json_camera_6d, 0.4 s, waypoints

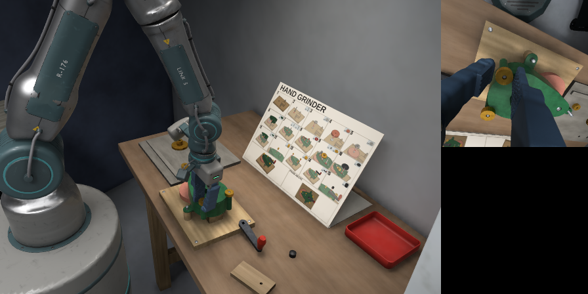R -55 136 995, -8 78 62, -57 -55 61, 30. Base. Camera 759, 1 -84 -54
{"arm": {"position": [-0.055, 0.136, 0.995], "rotation": [-0.815, 0.307, -0.491, -0.573, -0.547, 0.610], "gripper": 0.030}, "base": [0.000, 0.000, 0.000]}

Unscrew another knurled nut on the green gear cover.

{"arm": {"position": [-0.041, 0.135, 0.997], "rotation": [-0.938, -0.185, 0.294, 0.344, -0.616, 0.708], "gripper": 0.030}, "base": [0.000, 0.000, 0.001]}
